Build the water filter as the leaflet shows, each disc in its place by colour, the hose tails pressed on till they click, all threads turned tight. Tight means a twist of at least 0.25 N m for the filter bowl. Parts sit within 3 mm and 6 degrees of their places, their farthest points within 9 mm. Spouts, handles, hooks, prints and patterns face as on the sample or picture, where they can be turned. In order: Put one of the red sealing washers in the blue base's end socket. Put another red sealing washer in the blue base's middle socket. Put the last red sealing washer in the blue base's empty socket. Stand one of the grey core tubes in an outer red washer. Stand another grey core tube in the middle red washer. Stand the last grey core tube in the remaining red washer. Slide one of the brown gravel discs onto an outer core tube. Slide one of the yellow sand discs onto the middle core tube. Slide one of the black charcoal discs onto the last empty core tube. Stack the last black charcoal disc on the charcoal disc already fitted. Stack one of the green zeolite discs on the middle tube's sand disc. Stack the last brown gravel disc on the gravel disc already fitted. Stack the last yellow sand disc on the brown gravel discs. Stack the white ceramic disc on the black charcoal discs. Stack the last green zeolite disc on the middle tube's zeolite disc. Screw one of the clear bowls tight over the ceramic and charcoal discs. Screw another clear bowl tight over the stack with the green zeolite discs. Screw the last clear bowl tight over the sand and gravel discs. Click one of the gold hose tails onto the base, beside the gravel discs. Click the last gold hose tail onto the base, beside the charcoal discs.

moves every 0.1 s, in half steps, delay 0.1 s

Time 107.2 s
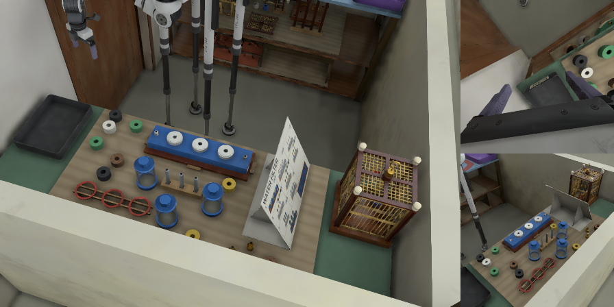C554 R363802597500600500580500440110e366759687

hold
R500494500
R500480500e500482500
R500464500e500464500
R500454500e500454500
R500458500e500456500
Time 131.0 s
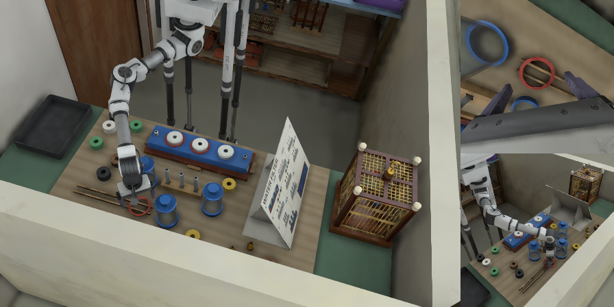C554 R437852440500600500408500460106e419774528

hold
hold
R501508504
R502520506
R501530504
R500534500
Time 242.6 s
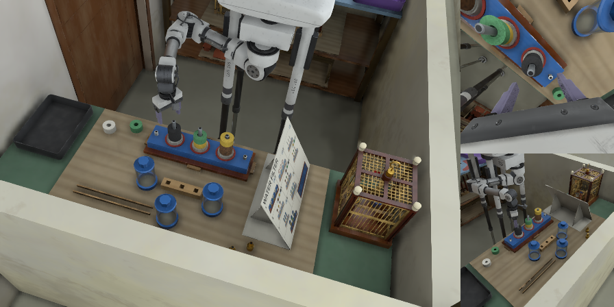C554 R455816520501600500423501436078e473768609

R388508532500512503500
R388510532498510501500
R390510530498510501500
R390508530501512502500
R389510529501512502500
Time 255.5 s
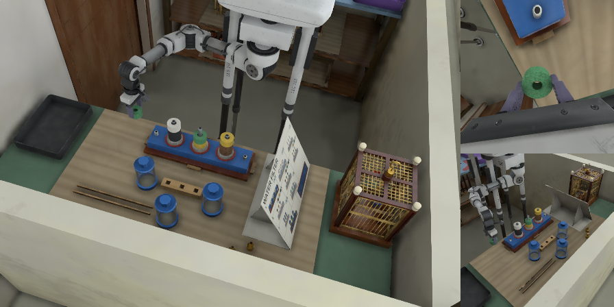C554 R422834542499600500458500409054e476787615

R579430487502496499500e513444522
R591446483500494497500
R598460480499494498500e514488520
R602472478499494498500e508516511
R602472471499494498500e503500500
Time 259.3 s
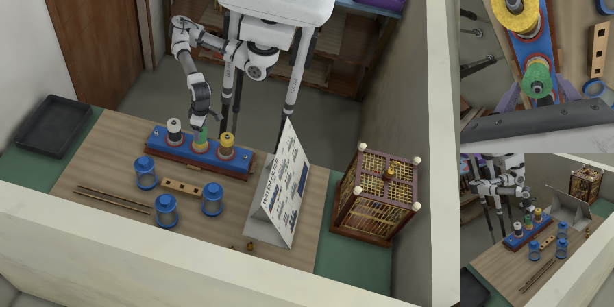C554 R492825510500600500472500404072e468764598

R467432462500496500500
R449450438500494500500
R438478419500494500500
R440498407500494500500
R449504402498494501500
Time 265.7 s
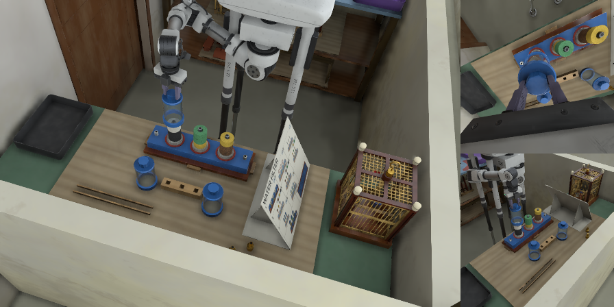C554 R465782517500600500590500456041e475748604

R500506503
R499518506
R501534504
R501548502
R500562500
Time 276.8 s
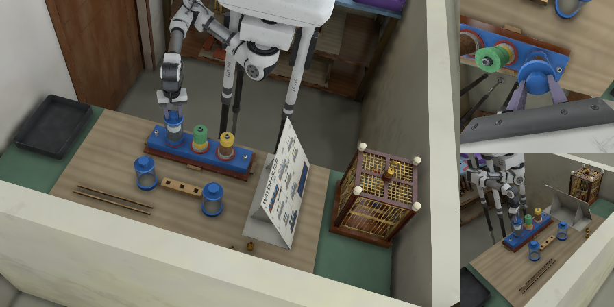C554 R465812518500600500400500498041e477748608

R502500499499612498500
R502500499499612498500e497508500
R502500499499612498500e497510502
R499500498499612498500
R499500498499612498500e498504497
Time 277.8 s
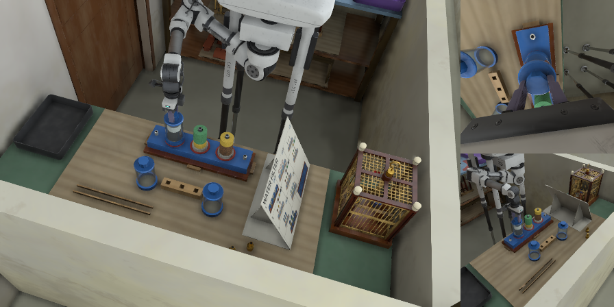C554 R465813517500600501541500591041e477749608

R499500498500614500500e498504501
R497500500500606500515
R497500500500568500500
R500500500500526500500
R500500500
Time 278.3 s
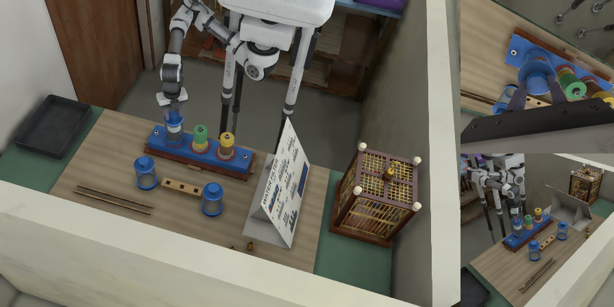C554 R465813517500600500594500534043e478747608

hold
hold
R500500500500492500500
R500500500500456500500
R500500500500414500500
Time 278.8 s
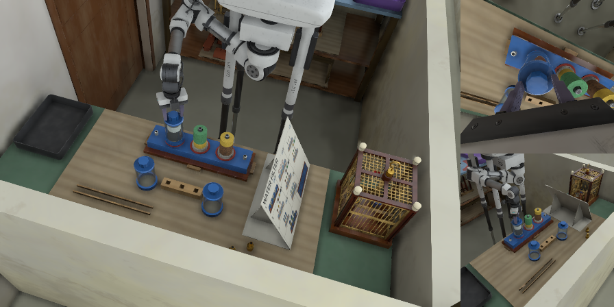C554 R465813517500600500592500538056e477748608

R501500502500392500500
R501500502498388501500
R501500502498388501500
R500500500501388502500
R500502500501388502500e488538496
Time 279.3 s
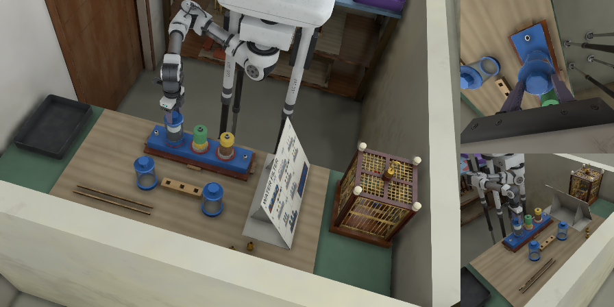C554 R465813518500600500531500595056e475755609

R498500501500388500500
R500500503500388500500
R500500503500388500500
R500500500498388501500
R497500500498388501500
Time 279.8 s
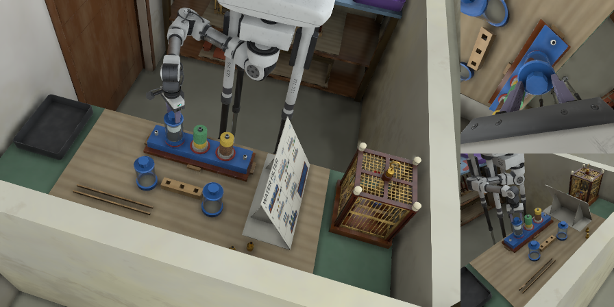C554 R465813518500600500429500570056e473765608

R500500500501388502500
R500500500501388502500e498504497
R500500500500388500500e502490499
R498500501500388500500
R498500501500388500500
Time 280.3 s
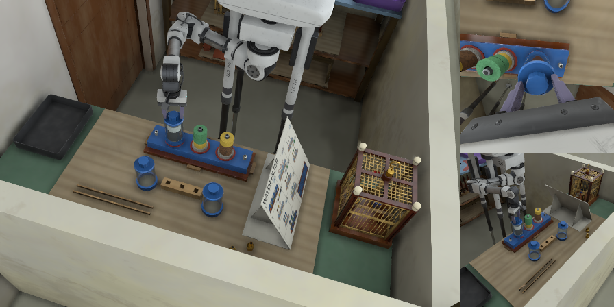C554 R465813518500600500401500487056e472767608

R499500498500388500500e501492502
R499500498500388500500e503482500
R499500498498388501500
R500500500500388500500
R499500498501388502500e500492500
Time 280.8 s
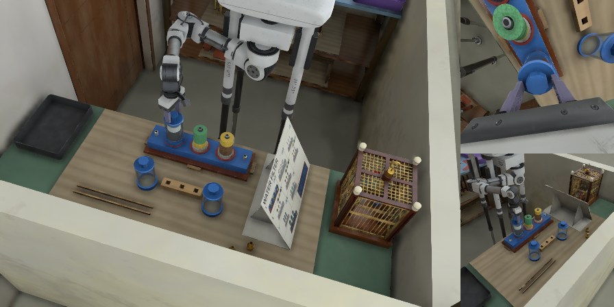C554 R465813518500600500458500409056e472767608

R499500498501388502500e502482499
R500500500500388500500
R500500500500388500500
R499500498500388500500e499502498
R502500499500388500500e502486499
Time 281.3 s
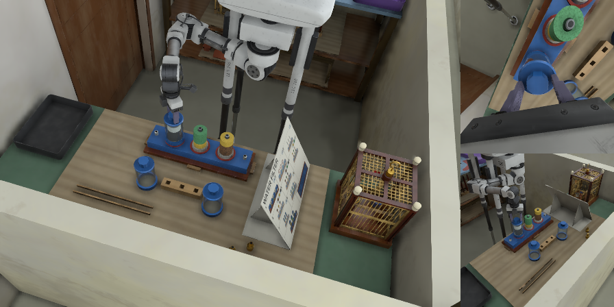C554 R464813517500600500562500422056e472768607

R503500500500396500500
R500500500500432500500
hold
R500500500
R501500502500500500480
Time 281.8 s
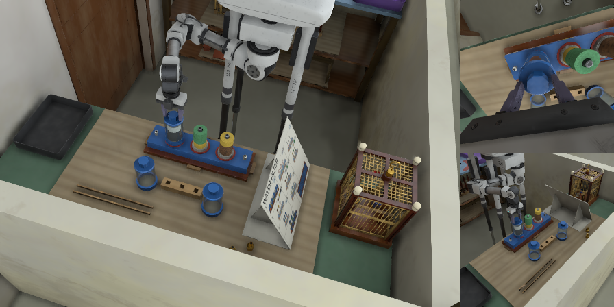C554 R464813517500600500596500471056e471769607

R500500500
hold
hold
hold
hold
hold
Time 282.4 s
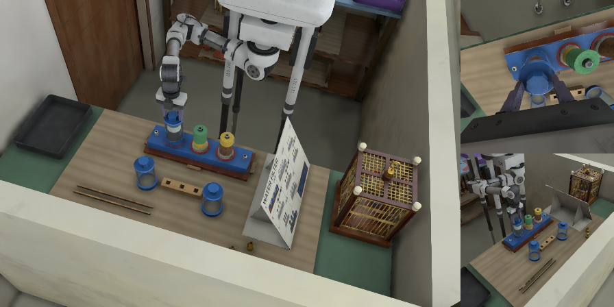C554 R465813517500600500596500471056e471769607

hold
hold
hold
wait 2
R498500501500546500500
R498500501500590500500
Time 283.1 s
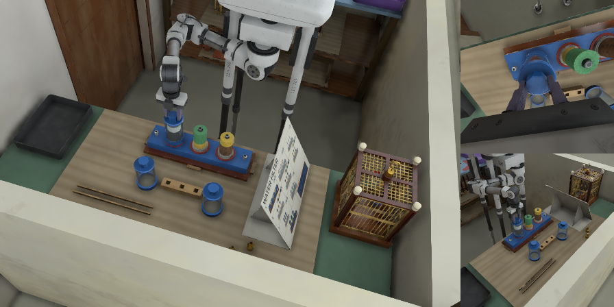C554 R465813517500600500595500469041e472768607

R498500501500610500500
R498500501500612500500
R498500501500614500500e509464503
R498500501500614500500
R500500503500612500500
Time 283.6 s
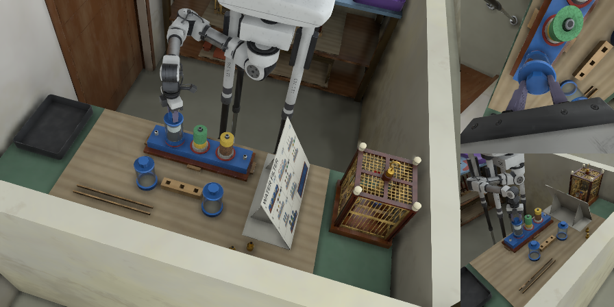C554 R464813517500600500526500404041e474760608

R501500502500612500500
R501500502500612500500
R500500500499612498500
R500502500499612498500
R500502500499612498500
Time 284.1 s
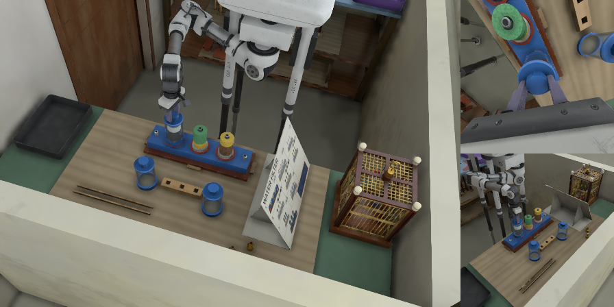C554 R465813518500600500432500426041e476752609

R502502499502612499500e504480495
R502500499502612499500e499498498
R502500499500612497500
R502500499499612498500e500504503
R502500499499612498500e498504497
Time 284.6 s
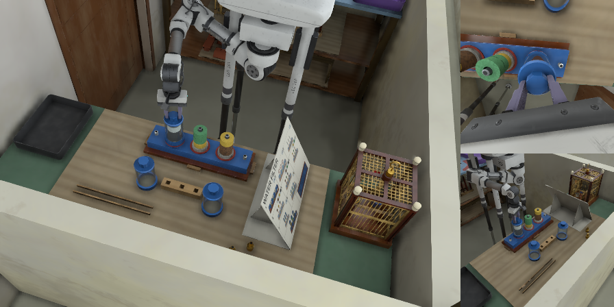C554 R465813518499600500400499508041e477748608

R500500497499612498500e500498500
R500500497499612498500e498504501
R500502497499612498500
R500500497499612498500e499502498
R499502498499612498500e497508500
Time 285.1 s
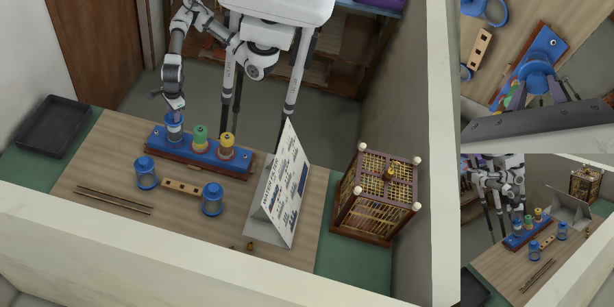C554 R465813518499600501463499593041e477748608

R499502498499612498500e498504501
R499500498499612498500e497510502
R499502498497612500500
R499502498497612500500e501504502
R499502498500612500500e498506501
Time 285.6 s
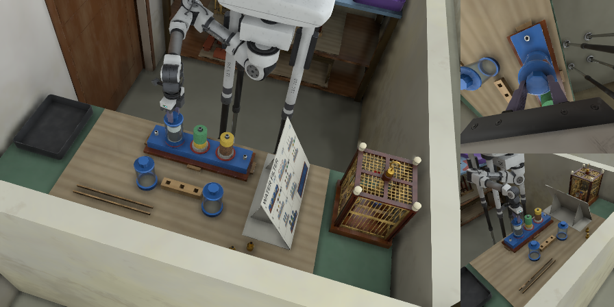C554 R465813517500600500558500581041e477748608

R499502498500606500515
R499500498500568500500
R499500498500526500500
hold
hold
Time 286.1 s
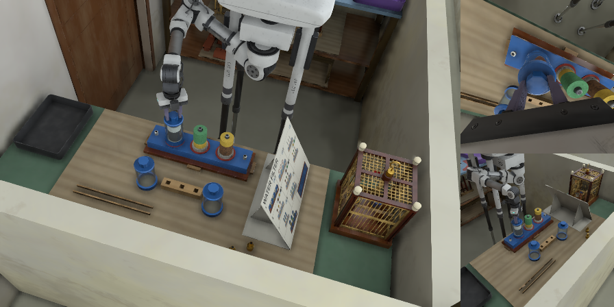C554 R465813517500600500594500533042e477747607

hold
R501500502500492500500
R501500502500456500500
R501500502500414500500
R500500500498392501500e488540504
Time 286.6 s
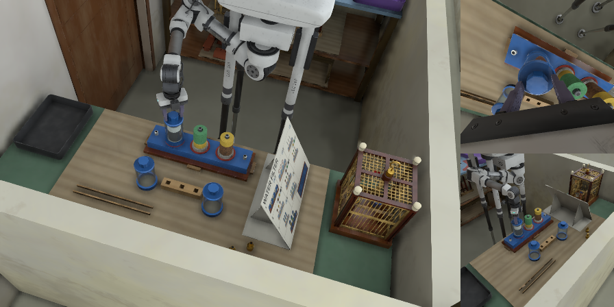C554 R465813517500600500585500552056e477750608

R500500500498388501500
R501500502500388500500
R501500502501388502500
R500500500501388502500
R498500501500388500500
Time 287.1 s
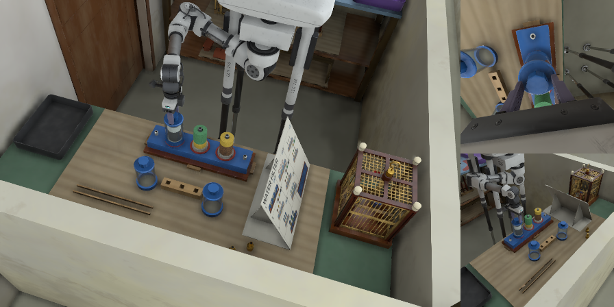C554 R465813517500600500502500600056e474759608

R498500501500388500500
R500500503498388501500
R500500500498388501500e494536502
R498500501500388500500
R498502501501388502500
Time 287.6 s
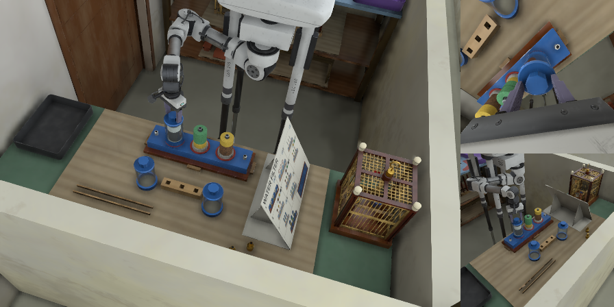C554 R465813518500600499416500555056e472767608

R498500501501388502500e497512500
R500500500500388500500e502490503
R499500498500388500500
R499500498500388500500
R499500498500388500500e497510500
